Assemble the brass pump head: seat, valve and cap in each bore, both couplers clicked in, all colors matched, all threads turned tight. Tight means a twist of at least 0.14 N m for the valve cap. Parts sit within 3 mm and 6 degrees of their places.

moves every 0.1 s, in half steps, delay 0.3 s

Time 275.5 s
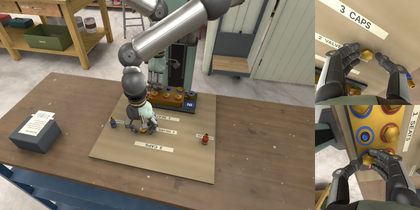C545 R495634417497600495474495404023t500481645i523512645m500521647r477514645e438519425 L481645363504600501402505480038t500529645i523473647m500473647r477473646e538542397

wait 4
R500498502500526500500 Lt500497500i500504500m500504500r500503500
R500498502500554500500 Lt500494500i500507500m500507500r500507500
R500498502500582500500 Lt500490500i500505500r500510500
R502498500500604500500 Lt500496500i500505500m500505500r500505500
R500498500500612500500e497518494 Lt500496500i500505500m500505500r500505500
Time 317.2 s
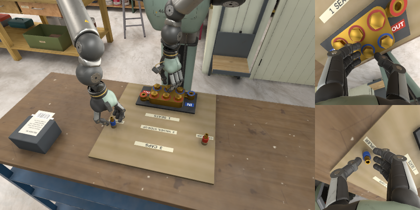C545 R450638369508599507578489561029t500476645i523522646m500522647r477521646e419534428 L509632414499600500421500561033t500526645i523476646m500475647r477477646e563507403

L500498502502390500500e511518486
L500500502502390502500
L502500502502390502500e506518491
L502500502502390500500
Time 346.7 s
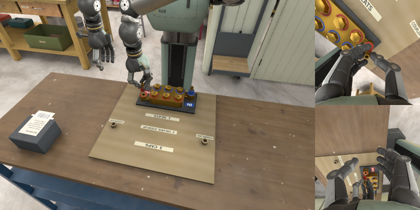C545 R438608424500600500523500597045t500468645i523530647m500531647r477530647e388516474 L480625407510599505410511458011t500515645i523499646m500487647r477495646e541522402

Lt500495498
hold
Li500501500
Lt500495498r500501500
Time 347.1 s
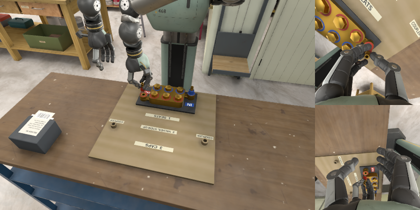C545 R438608424500600500524500597045t500468645i523530647m500531647r477530647e388516474 L480625407510599505410511458011t500515645i523500646m500487647r477496646e542522402

Lm500507498
R506498501 L506498501i500501499
Lt500494498
hold
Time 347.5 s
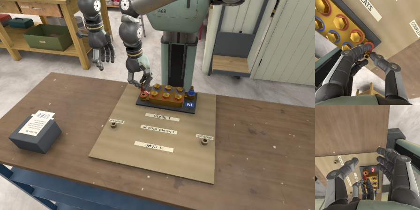C545 R438608424500600500524500597045t500468645i523530647m500531647r477530647e388516474 L480625407510599505410511458010t500514645i523501646m500486647r477497646e542522402

Lm500508497
hold
Lr500501499
hold
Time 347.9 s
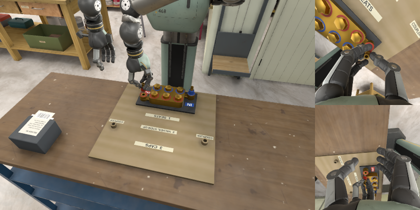C545 R438608424500600500523500597045t500468645i523530647m500531647r477530647e389516474 L480625407510599505410511458010t500514645i523502645m500486647r477497646e542522401

Lt500494498i500501500
hold
Lm500509497
hold
Lt500493498
L502500502
L501508504
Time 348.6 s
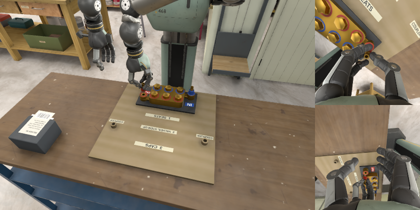C545 R438608424500600500524500597045t500468645i523530647m500531647r477530647e389516474 L480625407510599505410511458010t500514645i523503645m500487647r477498645e542522401

L500516508
L500520508i500501500m500510496r500501500
L501518506
L503514504
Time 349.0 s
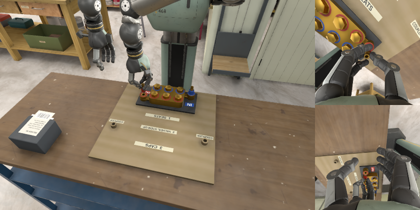C545 R438608424500600500524500597045t500468645i523530647m500531647r477530647e389516474 L480627407510599505410511458009t500513645i523503645m500486647r477498645e541523401

L502514502
L502512502
hold
hold
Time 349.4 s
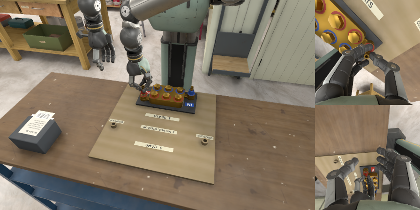C545 R438608424500600500524500597045t500468645i523530647m500531647r477530647e389516474 L480630408510599505410511458009t500513645i523503645m500487647r477499645e540525401

hold
hold
L504506501
L504514501
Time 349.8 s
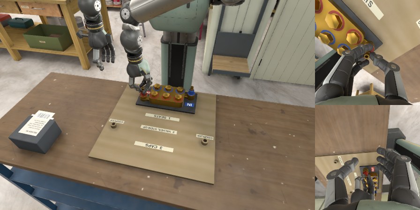C545 R438608424500600500524500597045t500468645i523530647m500531647r477530647e389516474 L479631408510599505410511458009t500513645i523504645m500487647r477499645e540526401

L504516501
L505520503
L505524503
L504526501500500500500t500494498i500499500m500508499
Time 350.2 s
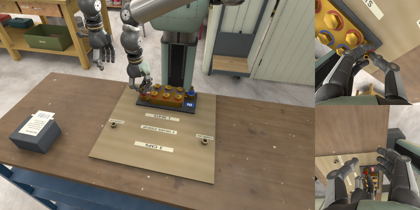C545 R438608424500600500524500597045t500468645i523530647m500531647r477530647e389516474 L479632408509599505410510458009t500512645i523504645m500486647r477499645e540527400

L506528501t500496499m500508500r500499501
L507528503
hold
hold
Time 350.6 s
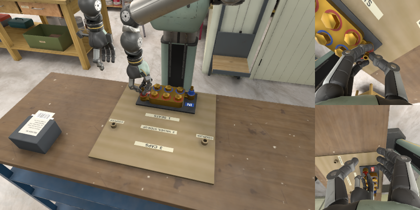C545 R438608424500600500524500597045t500468645i523530647m500531647r477530647e389516473 L479633408509600504410510458009t500511643i523503645m500484646r477499645e540527400

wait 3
L509514504
L509504504m500508499
L507498503
L507494503
L507492503i500499501
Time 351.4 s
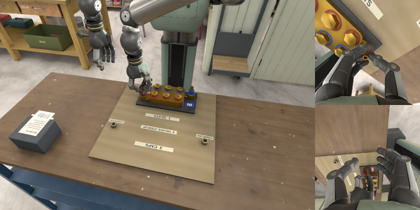C545 R438608424500600500524500597045t500468645i523530647m500531647r477530647e389516474 L479633408509599505410510458009t500512644i523503645m500485647r477498646e540527400

hold
R505498503 L505494503t500495498m500506498
Lm500505499
Lm500504499
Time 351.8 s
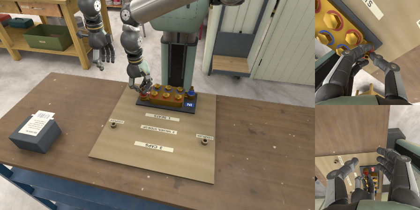C545 R438608424500600500524500597045t500468645i523530647m500531647r477530647e389516474 L479632408509599505410510458010t500513645i523502645m500486648r477498646e540526400

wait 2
L502498502t500497499m500502499
Lt500501500m500501500
Li500499500m500499500r500499500
Lt500501500
L502500502t500501500i500498500m500499500r500498500
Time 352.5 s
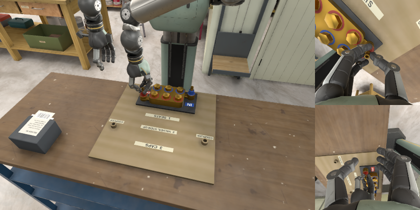C545 R438608424500600500523500597045t500468645i523530647m500531647r477530647e389516474 L480631408509599505410510458012t500515645i523501646m500486648r477498646e540526400

Lt500501500i500498500m500498500r500498500
Lt500505499i500494500m500495499r500494500
Lt500509499i500487500m500493499r500487500
Li500482501m500493499r500485501
Lt500505500i500484501m500497499
Lt500501500
Lt500499500m500501500
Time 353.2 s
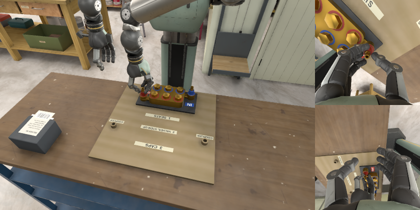C545 R438608424500600500524500597045t500468645i523530647m500531647r477530647e389516474 L480632408509599505410510458024t500522645i523490646m500480647r477487646e540526400

Lt500498500
Lr500499500
Lm500501500
hold
L502486502
L504464501
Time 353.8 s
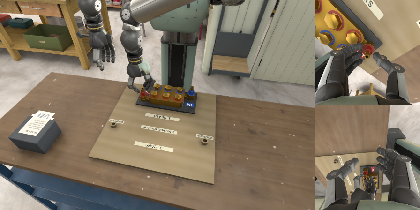C545 R438608424500600500524500597045t500468645i523530647m500531647r477530647e389516474 L480632408509599505410510458025t500522645i523480647m500479647r477480646e540526400

L515440501500496500500t500504500i500496500m500496500r500496500
L530422498498492500500t500507500i500493500m500493500r500493500e540448507
L552418496498486502500t500510500i500490500m500490500r500490500
L574426494498480502500
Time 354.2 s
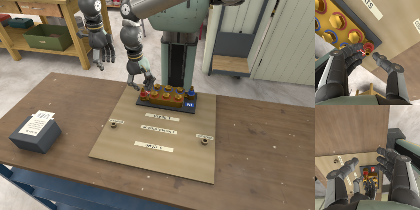C545 R438608424500600500524500597045t500468645i523530647m500531647r477530647e389516474 L480625408509599505410510457025t500522645i523479647m500479647r477480646e543522401

L589442489499476504500
L599454487499472504500e607466498
L604466488498470502500e608462510
L606474490498470502500e608476512
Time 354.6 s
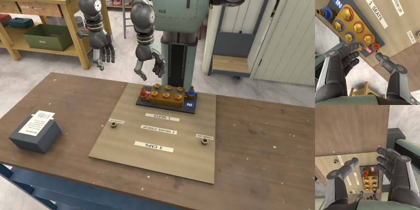C545 R438608424500600500523500597045t500468645i523530647m500531647r477530647e389516474 L495609406506600504417507445043t500531645i523470647m500470647r477470647e561512400

L606482490498470502500e612494511
L608488487498470502500
L607496485496470503500
L609502485496470501500
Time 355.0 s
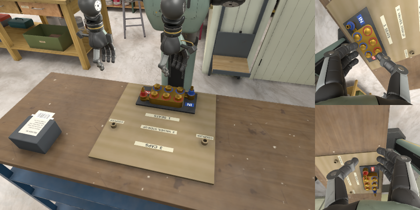C545 R438608424500600500524500597045t500468645i523530647m500531647r477530647e389516474 L517603403503600503432504427045t500532645i523470647m500470647r477470647e587507402

L602508490498472500500
L586514491498474500500e583520527
L562522494498482500500
L534528497498490498500
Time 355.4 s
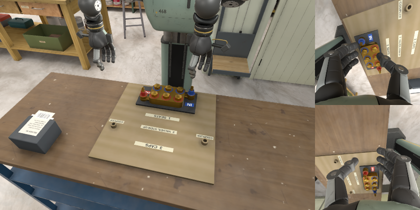C545 R439608424500600500523500597045t500468645i523530647m500531647r477530647e389517474 L540604400500600501449501414045t500532645i523470647m500470647r477470647e611512407

L514524499
L504510499
hold
L501498504
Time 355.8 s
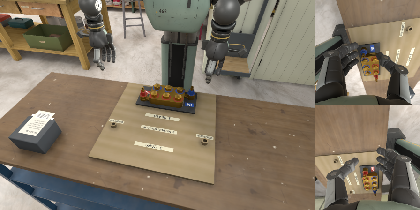C545 R439608424500600500524500597045t500468645i523530647m500531647r477530647e389516474 L549609399500600500458500409045t500532645i523470647m500470647r477470647e619516409

hold
hold
hold
hold
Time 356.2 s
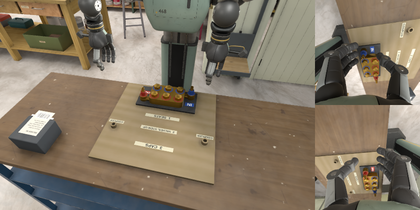C545 R439608424500600500524500597045t500468645i523530647m500531647r477530647e389516474 L549609399500600500457500409045t500532645i523470647m500470647r477470647e619516409

hold
L498500502
hold
hold
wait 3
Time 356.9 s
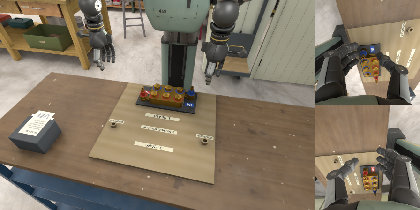C545 R439608424500600500524500597045t500468645i523530647m500531647r477530647e389516474 L549609399500600500457500410045t500532645i523470647m500470647r477470647e619516409

hold
hold
hold
hold
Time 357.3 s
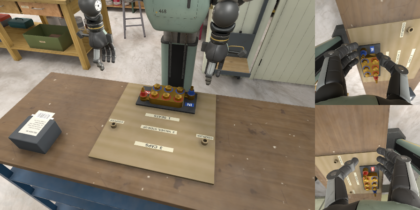C545 R439608424500600500524500597045t500468645i523530647m500531647r477530647e389516474 L549609399500600500457500410045t500532645i523470647m500470647r477470647e619516409

hold
hold
hold
hold
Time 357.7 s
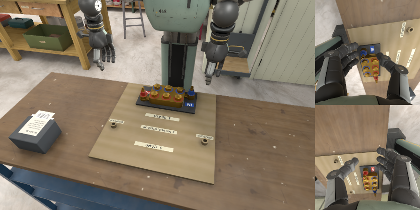C545 R439608424500600500524500597045t500468645i523530647m500531647r477530647e389516474 L549609399500600500457500410045t500532645i523470647m500470647r477470647e619516409

done
